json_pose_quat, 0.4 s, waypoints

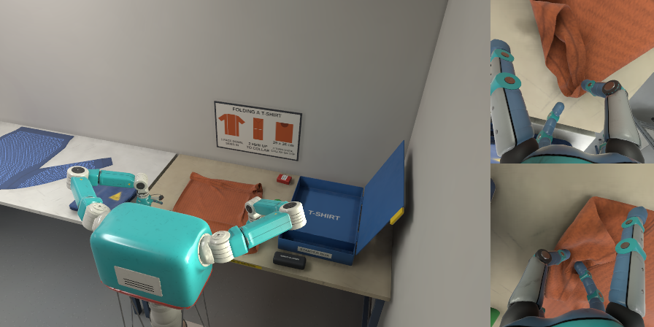R 426 -292 15, 1 0 -100, 8 100 0, 14, tips 0 -14 123, 92 0 112, 0 14 123, -93 0 111. L 400 291 38, 0 0 -100, -41 -91 0, 41, tips 0 27 123, 96 0 109, 0 -27 123, -94 0 111. Base. Camera -911 -691 1456, 77 26 -58, 31 -95 -1
{"right": {"position": [0.426, -0.292, 0.015], "rotation": [0.004, 0.040, 0.999, -0.002], "gripper": 0.014, "thumb": [0.000, -0.014, 0.123], "index": [0.092, 0.000, 0.112], "middle": [0.000, 0.014, 0.123], "ring": [-0.093, 0.000, 0.111]}, "left": {"position": [0.400, 0.291, 0.038], "rotation": [0.001, -0.978, 0.209, 0.002], "gripper": 0.041, "thumb": [0.000, 0.027, 0.123], "index": [0.096, 0.000, 0.109], "middle": [0.000, -0.027, 0.123], "ring": [-0.094, 0.000, 0.111]}, "base": [0.000, 0.000, 0.000]}

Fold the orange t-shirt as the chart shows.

{"right": {"position": [0.426, -0.292, 0.013], "rotation": [0.004, 0.036, 0.999, 0.001], "gripper": 0.018, "thumb": [0.000, -0.016, 0.124], "index": [0.096, 0.000, 0.108], "middle": [0.000, 0.015, 0.124], "ring": [-0.096, 0.000, 0.108]}, "left": {"position": [0.393, 0.283, 0.021], "rotation": [0.001, -0.969, 0.248, 0.002], "thumb": [0.000, 0.026, 0.123], "index": [0.096, 0.000, 0.108], "ring": [-0.097, 0.000, 0.107]}, "base": [-0.001, 0.000, 0.000]}
